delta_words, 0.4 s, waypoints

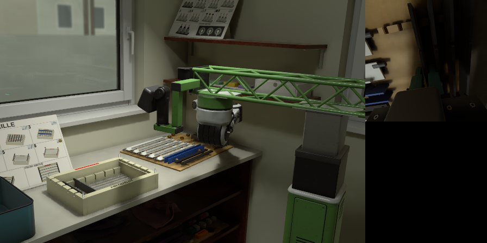R 162 647 2114, 0 100 0, 61 0 79, 14. Base. Camera 678, 1 25 97, 100 -3 0

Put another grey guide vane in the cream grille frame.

R right 0 close 14 B500500500
